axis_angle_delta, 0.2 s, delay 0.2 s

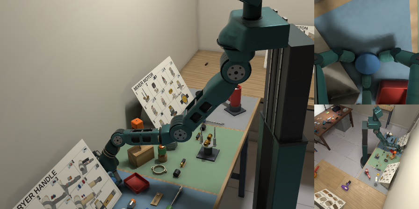R 605 -73 1, 0 0 -100, -98 -19 0, 51, tips 0 -34 138, 29 17 139, -29 17 138. Base. Camera 401 1165 1134, -2 -86 -52, -99 7 -8

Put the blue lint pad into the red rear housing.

position: 0.0 0.0 0.0; rotation: 0.02 -1.00 -0.05 0.1; gripper: 4.0; thumb: 0.0 0.6 -0.2; index: -0.4 -0.2 -0.2; middle: 0.5 -0.3 -0.2
base: 0.0 0.0 0.0
